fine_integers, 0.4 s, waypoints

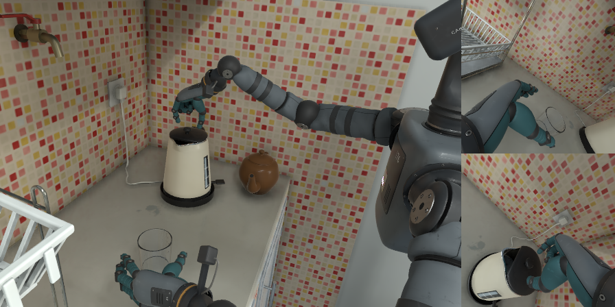R 647 -238 260, 9 -21 -97, 100 2 9, 36, tips 14 12 124, 15 81 125, 7 45 70, -10 41 61, -22 40 55. L 534 179 127, 47 -84 -28, -87 -49 0, 96, tips 15 13 123, 21 -104 125, 4 -106 125, -12 -107 122, -28 -104 102. Camera 262 645 635, 24 -87 -44, -95 -30 8
64719,-23835,26042,20603,20792,-1264,3633,1410,1169,12439,1516,8132,12547,656,4472,6965,-1011,4118,6144,-2179,3985,5520,53408,17936,12698,18264,-10676,13737,9600,1497,1273,12268,2079,-10432,12469,434,-10591,12545,-1222,-10660,12162,-2770,-10438,10218

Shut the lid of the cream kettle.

59801,-23848,30807,20616,20806,-1253,7079,1541,-1200,12370,1503,10533,12371,656,4372,7365,-1010,4115,6373,-2096,3980,5848,53391,17938,12718,18270,-10687,13739,9600,1479,1267,12269,2079,-10554,12423,440,-10611,12542,-1217,-10677,12157,-2771,-10378,10289
